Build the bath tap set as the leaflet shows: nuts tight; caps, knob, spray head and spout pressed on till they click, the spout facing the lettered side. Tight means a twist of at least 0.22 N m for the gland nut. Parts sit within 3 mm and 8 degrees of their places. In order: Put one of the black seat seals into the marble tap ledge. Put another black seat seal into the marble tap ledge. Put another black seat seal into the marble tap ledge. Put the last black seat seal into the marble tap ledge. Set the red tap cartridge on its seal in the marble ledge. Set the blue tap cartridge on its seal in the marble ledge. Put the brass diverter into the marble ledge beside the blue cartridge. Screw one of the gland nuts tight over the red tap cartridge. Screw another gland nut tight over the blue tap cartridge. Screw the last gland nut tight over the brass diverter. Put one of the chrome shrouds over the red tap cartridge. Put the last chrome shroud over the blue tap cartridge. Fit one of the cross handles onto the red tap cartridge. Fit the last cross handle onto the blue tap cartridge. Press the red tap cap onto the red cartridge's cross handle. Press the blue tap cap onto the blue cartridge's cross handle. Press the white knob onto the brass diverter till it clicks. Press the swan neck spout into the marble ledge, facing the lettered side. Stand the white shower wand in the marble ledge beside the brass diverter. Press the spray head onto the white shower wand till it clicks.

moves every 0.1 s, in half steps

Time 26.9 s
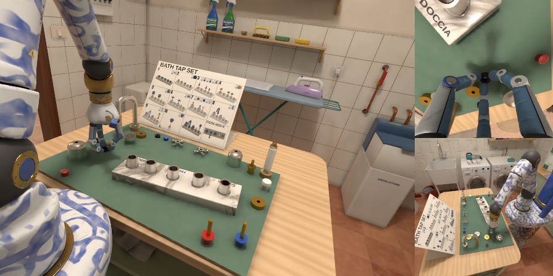C526 R432594412501600500401501484017t500486647i516510646m486508647e433474356

R575438470500522500500
R595454462500526500500
R605468456498530499500
R610474454498532499500
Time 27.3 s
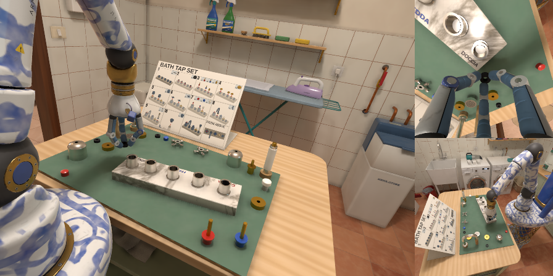C526 R449585406501600501400501501017t500486647i516510646m487508647e439469344

R610478452498534499500
R612478455498536499500
R610478454498536499500
R610478454501534498500
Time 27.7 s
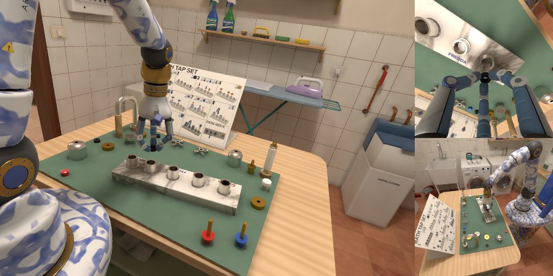C526 R475580395500600500404500529017t500486647i516510646m487508647e444467338

R610478454501532498500
R610478454499530497500
R605484456498526499500e521504507
R595490462499520497500
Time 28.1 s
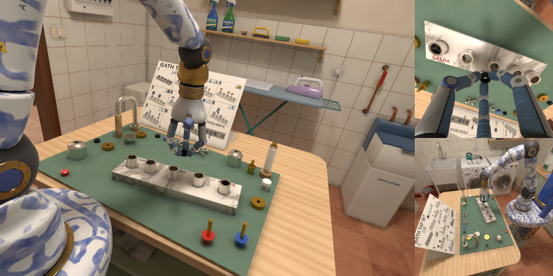C526 R495576387500600500411500546017t500486647i516510646m487508647e449467337

R573502471499514497500
R549510478
R525510487500504500500
hold
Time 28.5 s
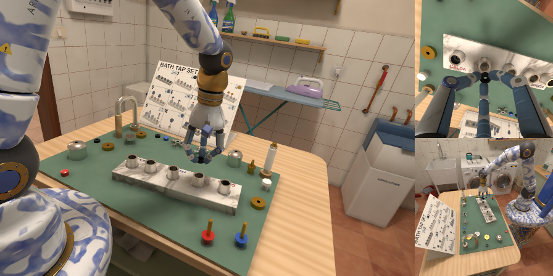C526 R506577382500600500415501552017t500486647i516510646m487508647e453469339

R500500500501500498500
hold
hold
R500520500
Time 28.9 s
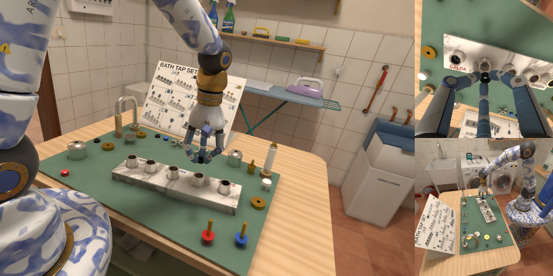C526 R506578382501600500415501552017t500486647i516510646m487508647e453469339

R501540498
R501550498
R501542498
R501530498
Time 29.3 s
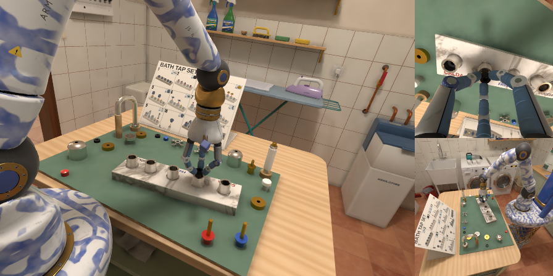C526 R506587382501600500415501552017t500486647i516510646m487508647e456471343

R500518500
R500510500
hold
hold
Rt500501499i499499499m501499499
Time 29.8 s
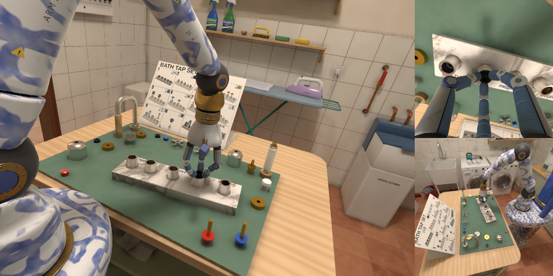C526 R506588382501600500414501552017t500486647i516510646m487508647e457472344

Rt500499500i499500500m500499500
Ri501500500m499500500
Rt500498500i502501500m498501500
Rt500498500i503502500m497502500
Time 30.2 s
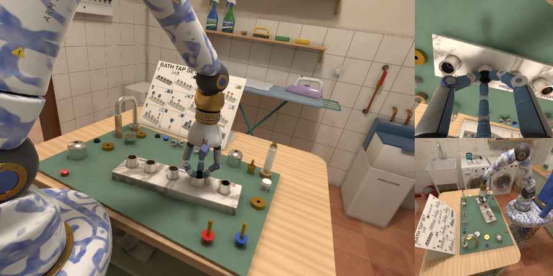C526 R506589382501600500415501552018t500484647i517510646m486508646e457472344

Rt500497500i503502500m497502500
Rt500494500i504502501m494503501
Rt500495500i502501500m494504501
Rt500497500i500500501m495502501
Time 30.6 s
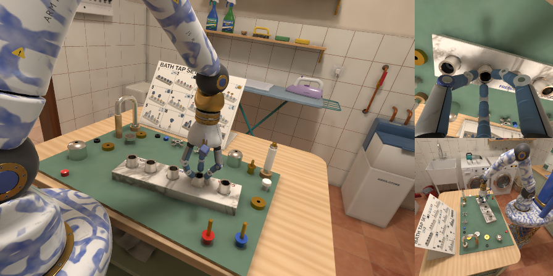C526 R506589382501600500415501552029t500479647i520512647m482511646e457472344

Ri499499500m499501500
Rm501499500
Ri499499500
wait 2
R491478501m499500500
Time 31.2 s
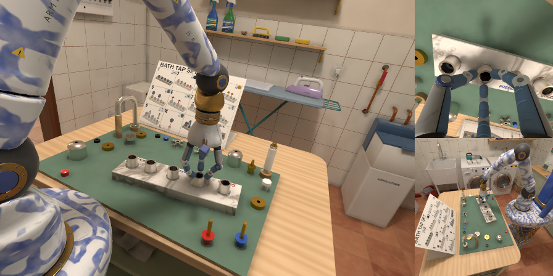C526 R506589382501600500415501552028t500478647i519511647m481511647e457472344

R477460505t500498500i502501500m498501500
R443462515t500497500m497502500
R408476524500498500500
R384492532497496501500
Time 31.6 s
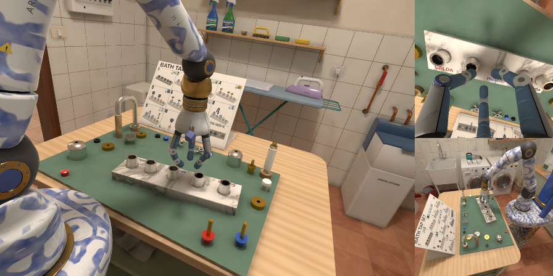C526 R495582384502600500414502552033t500475647i521512647m479512647e449468339

R376502533499496502500
R374508537499496502500
R373510540499496502500
R376510550499494502500
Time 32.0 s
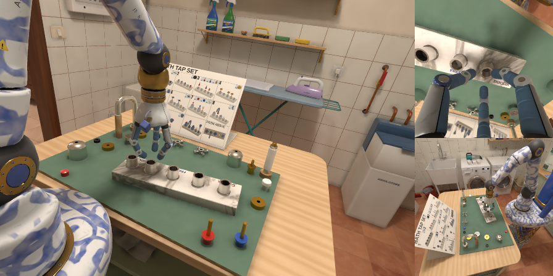C526 R469583392502600500413502549034t500475647i521512647m478513647e442466337

R382510558501494503500
R385510568501494503500
R392510574
R397510584499496502500e465526562
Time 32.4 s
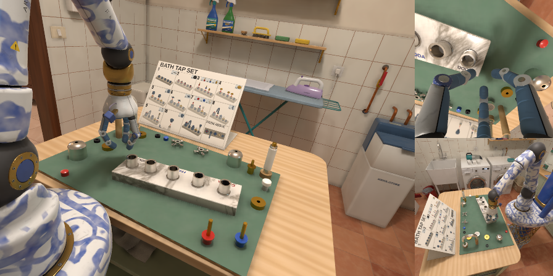C526 R445585405502600500411502546034t500475647i521512647m478513647e436468344

R403510590501494503500
R409510598
R414510600501496503500
R420514598
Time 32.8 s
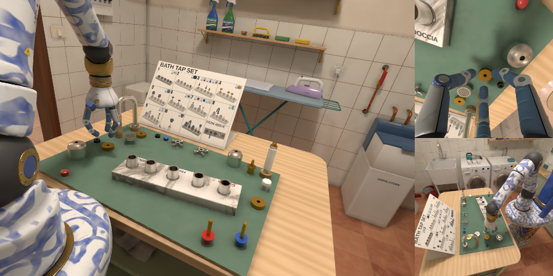C526 R425587424501600499410501543034t500475647i521512647m478513647e429476358

R426518591502496501500
R443524570
R462526546
R482518523
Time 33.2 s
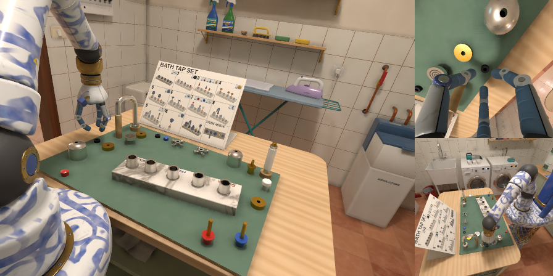C526 R413591438501600499409502541034t500475647i521512647m478513647e423486370

hold
hold
R502500501
hold
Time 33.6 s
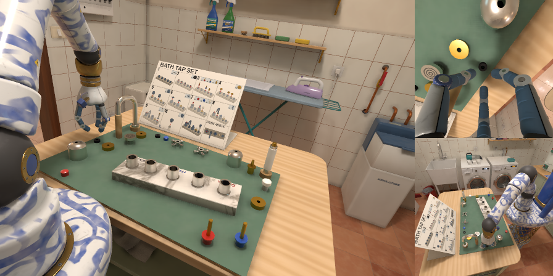C526 R412592440501600500409501541034t500475647i521512647m478513647e423487371

hold
R502500501
hold
R501500503
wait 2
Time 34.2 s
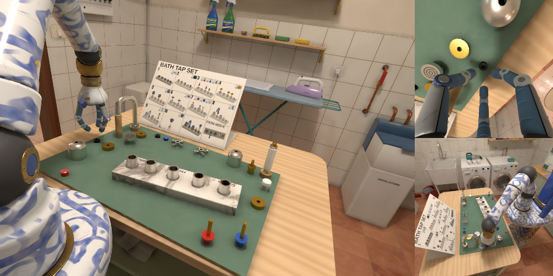C526 R412593440501600500409501541034t500475647i521512647m478513647e423487371

hold
R502524494
R504546493
R504554495
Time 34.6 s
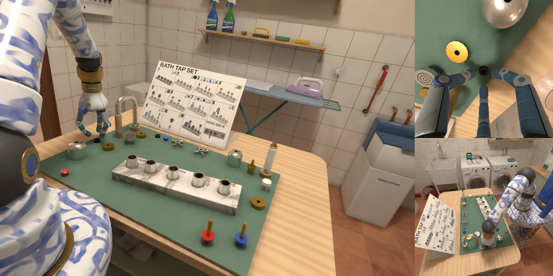C526 R412597439501600500409501541034t500475647i521512647m478513647e423489373

R501546496
R501528498
hold
hold
Rt500504500i497499500m502499500
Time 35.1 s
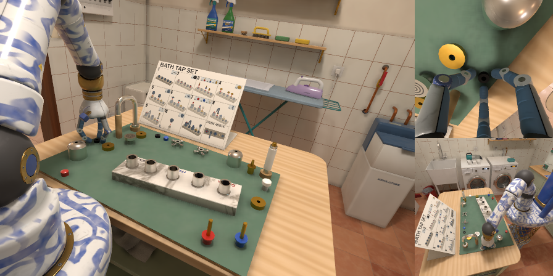C526 R413604439501600500409501541034t500475647i521512647m478513647e422491375

Rt500506500i495498500m504498500
Rt500506500
Rt500506500i495497500m504497500
Rt500506500i494497500m504497500
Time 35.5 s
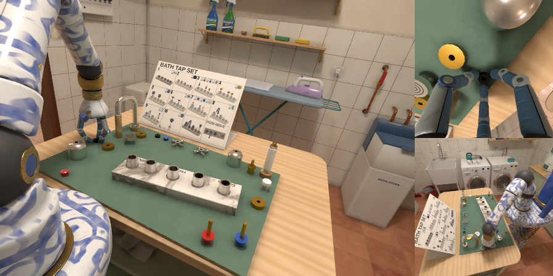C526 R412603439500600500409501541026t500481647i519511647m481511647e422491375

Rt500506499i494497499m504497500
R502502501500500500500t500506500i493496499m505498500
Rt500506500i493496499m505498500
Rt500502499i495497498m503498498
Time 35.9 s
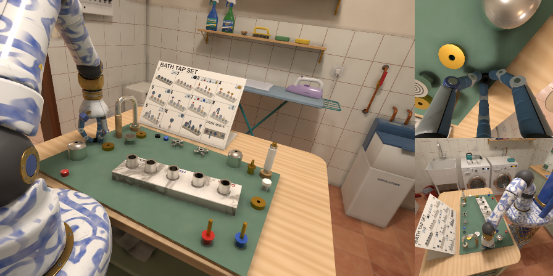C526 R412603439500600500409500541017t500487648i516510648m485509648e423491375

hold
hold
hold
hold
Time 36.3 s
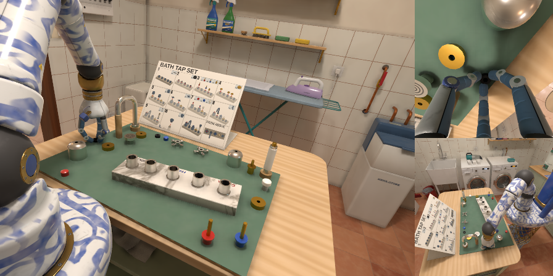C526 R412603439500600500409500541017t500486647i516509647m485508646e423491375

R504480499
R512458496
R535444476e512460462
R563446455500502500500
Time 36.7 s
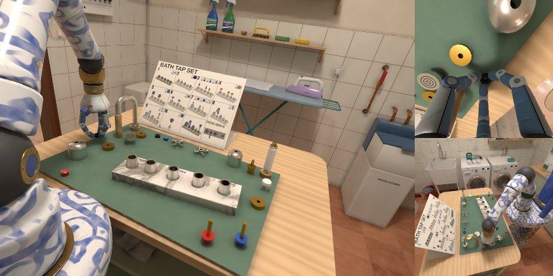C526 R416597437500600500409500541017t500486647i516509647m485508646e424487371

R585454439500504500500
R596464432498506499500
R601470430498506499500t500503499i497498499m503499499
R601472428498504499500
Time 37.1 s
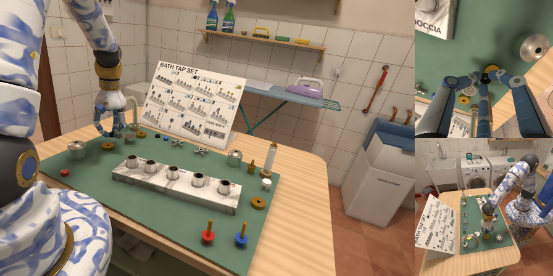C526 R435588424500600501411500545017t500486647i516509647m485508646e433476359

R602472426498504499500
R601472428498506499500
R601474428498506499500
R603474429498506499500
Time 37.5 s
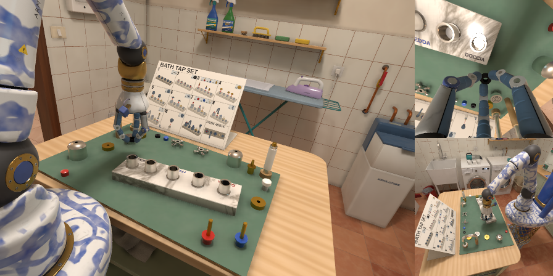C526 R456583409500600500412500548017t500487647i516509647m485508647e440470346

R603472429498506499500
R601474430
R596478431499504497500
R591484435499504497500
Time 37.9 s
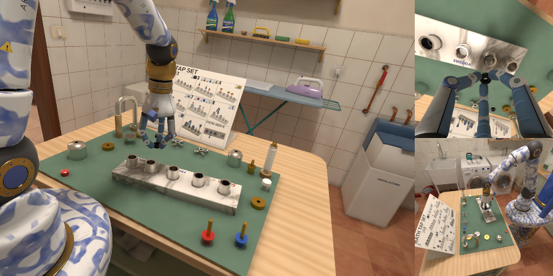C526 R477578395500600500414500551017t500487647i516509647m485508647e444467337

R569496451
R549508468498502499500
R524510485
hold
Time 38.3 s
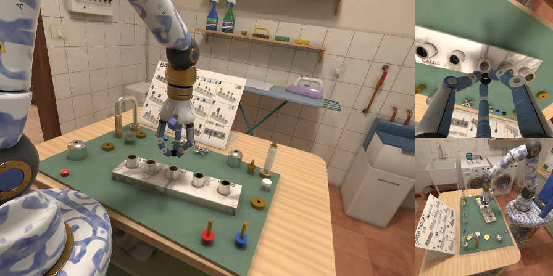C526 R488578387500600500415500552017t500487647i516509647m485508647e447467336

R501500498
hold
hold
hold
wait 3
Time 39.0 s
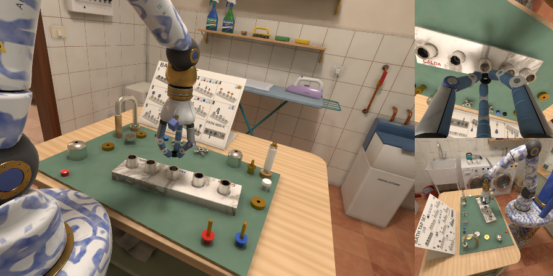C526 R488578387501600500415501552017t500487647i516509647m485508647e447467336

R499520497
R499538496
R499544496
R499540497e506510527
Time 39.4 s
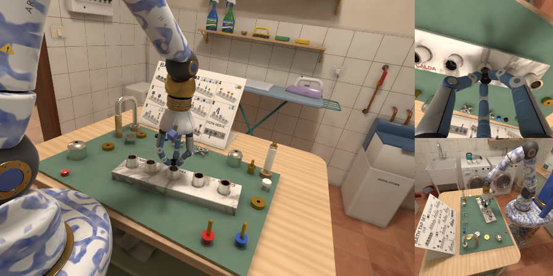C526 R488585386501600499415501552017t500487647i516509647m485508647e449468339

R501528498
R500518500
hold
R500502500
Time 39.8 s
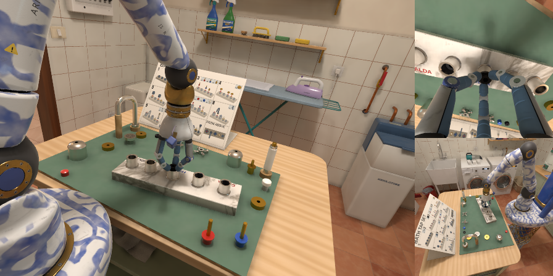C526 R488588386501600500415501552017t500487647i516509647m485508646e449469342

hold
hold
Rt500501499i498499499m501499500
Rt500500499i499500500m500499500
Rt500499500i501501500m499500500
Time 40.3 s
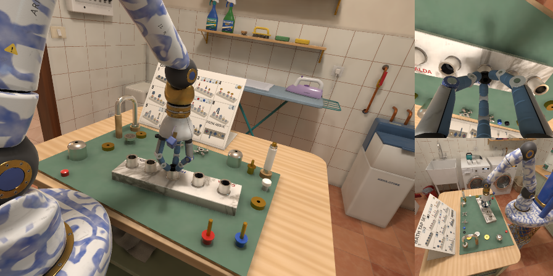C526 R488588386501600500415501552018t500486647i516509648m485508646e449469342

Rt500498500i502501500m498501500
Rt500498500i502501500m497502500
Rt500497500i503502500m496502500
Rt500493500m494504501
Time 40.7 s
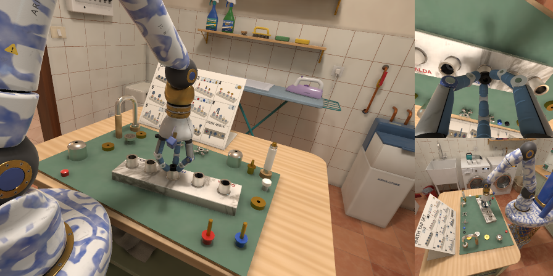C526 R488589386501600500415501552022t500483647i518511648m483509646e449469342

Rt500494500i501501499m493504501
Ri500500499m497502501
Rt500499500m501500500
Rm503499500
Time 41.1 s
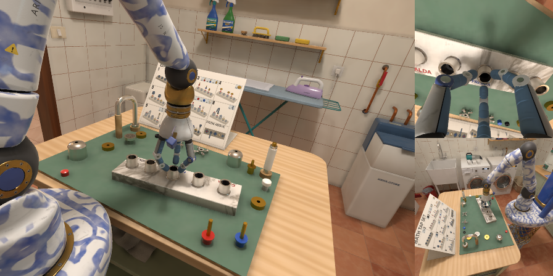C526 R488589386501600500415501552030t500478647i519511647m479512647e449469342

hold
hold
R498480506500502500500
R494462517500506500500t500497500i502501500m498501500
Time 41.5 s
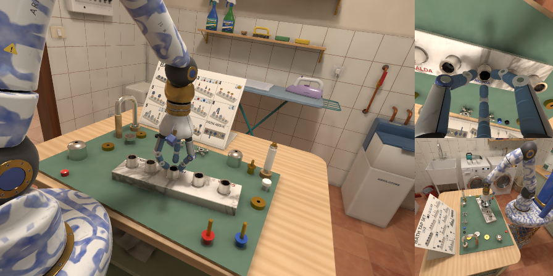C526 R488586387501600500415501553029t500478647i519511647m481511647e449469341

R484464549500512500500
R475478582500520500500i502501500
R467494607500528500500
R463504614502534501500
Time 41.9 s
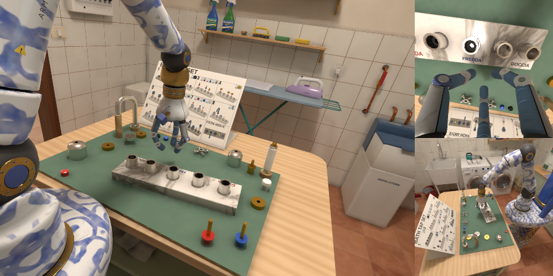C526 R482582404501600499425501566034t500475647i521512647m479512647e447471347

R462510616502538501500
R463512618502542501500
R464514617502542501500
R464514617503542499500
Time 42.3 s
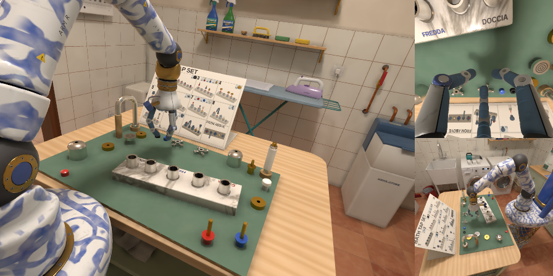C526 R475584426501600499444501583034t500475647i521512647m479512647e445480363

R463512618503540499500
R464512617502538501500
R464516610504532501500
R467520601504526499500
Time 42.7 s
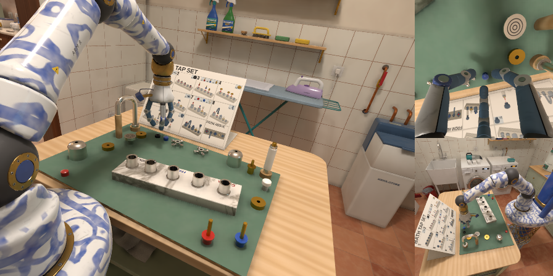C526 R466588452501600499471501596034t500475647i521512647m479512647e441494378

R475526576503518499500
R486528550502510501500
R496518526
R499506508502502501500
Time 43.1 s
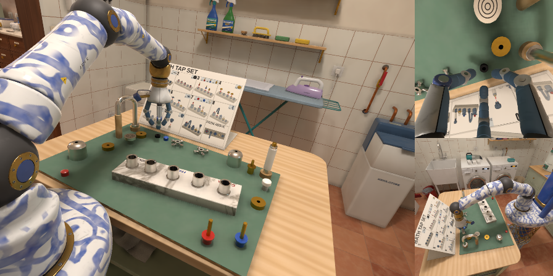C526 R463592461501600499477501597034t500475647i521512647m479512647e441506386

hold
hold
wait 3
R502500501
hold
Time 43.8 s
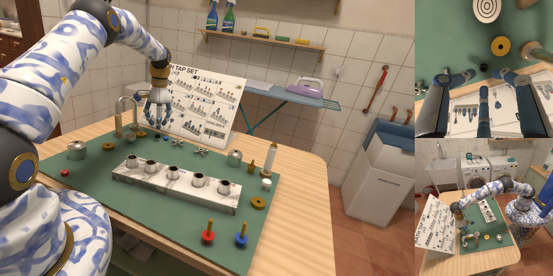C526 R463592461501600500477501597034t500475647i521512647m479512647e441506386

hold
hold
R501522498e492508506
R502546501
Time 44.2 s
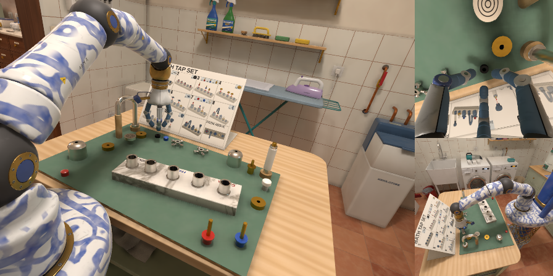C526 R464595461500600499477501597034t500475647i521512647m479512647e441507387

R502556501
R500548500
R500528500503500499500
hold
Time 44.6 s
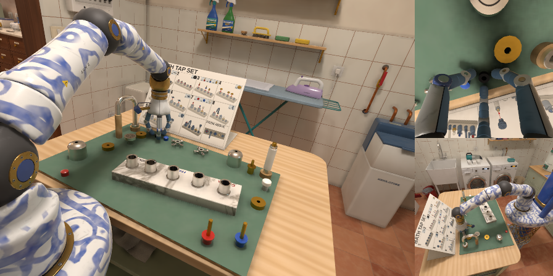C526 R464603461501600500478500597034t500475647i521512647m479512647e440511389

hold
Rt500503500i498498500m502498500
Rt500506500i496497500m504497500
Ri496497500m504497500
